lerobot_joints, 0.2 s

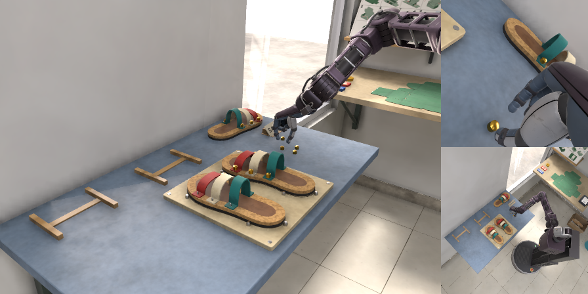R joints 88 71 -122 114 29 -59 102, 456 -344 37, 2 -1 -100, 86 -51 2, 12, tips 13 22 104, 13 56 105, 5 37 62, -8 33 56, -18 32 50. Torso joints 722. Base. Camera 521 714 513, 10 -89 -44, -99 -12 2
{"j1.pos": 87.8, "j2.pos": 71.0, "j3.pos": -122.0, "j4.pos": 113.9, "j5.pos": 29.4, "j6.pos": -59.5, "j7.pos": 101.8, "grip.pos": 15, "thumb_x.pos": 12.6, "thumb_y.pos": 22.1, "thumb_z.pos": 104.4, "index_x.pos": 12.5, "index_y.pos": 56.4, "index_z.pos": 105.3, "middle_x.pos": 5.0, "middle_y.pos": 36.9, "middle_z.pos": 62.5, "ring_x.pos": -8.2, "ring_y.pos": 33.4, "ring_z.pos": 55.6, "little_x.pos": -17.6, "little_y.pos": 32.4, "little_z.pos": 49.9, "t1.pos": 722.0, "forward.pos": 0.0, "left.pos": 0.0, "turn_left.pos": 0.0}

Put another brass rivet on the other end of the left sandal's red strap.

{"j1.pos": 87.4, "j2.pos": 70.7, "j3.pos": -122.0, "j4.pos": 113.5, "j5.pos": 29.0, "j6.pos": -59.2, "j7.pos": 102.2, "grip.pos": 15, "thumb_x.pos": 12.4, "thumb_y.pos": 22.3, "thumb_z.pos": 104.3, "index_x.pos": 12.4, "index_y.pos": 56.7, "index_z.pos": 105.4, "middle_x.pos": 5.0, "middle_y.pos": 36.8, "middle_z.pos": 62.5, "ring_x.pos": -8.3, "ring_y.pos": 33.4, "ring_z.pos": 55.6, "little_x.pos": -17.3, "little_y.pos": 32.3, "little_z.pos": 50.0, "t1.pos": 722.0, "forward.pos": 0.0, "left.pos": 0.1, "turn_left.pos": 0.0}
